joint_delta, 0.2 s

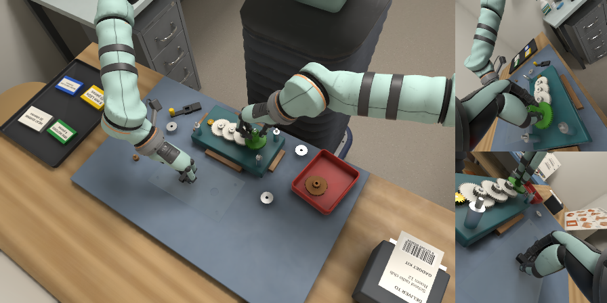R joints 68 29 -78 56 131 -59 -52, 532 -48 854, 0 -1 -100, -2 100 -1, 7, tips 13 28 105, 18 48 105, 3 48 105. L joints 62 54 -78 117 70 -46 26, 390 56 916, 3 -3 -100, -36 93 -4, 10, tips 13 -27 104, 18 -49 106, 3 -50 106. Torso joints 311. Base. Camera 734 285 1558, -37 -34 -86, -55 83 -10

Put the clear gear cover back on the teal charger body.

R499500500500500500499493t502515495i499491497m500495498 L500500500500500499501490t501491498i499506498m501503498 B500500500
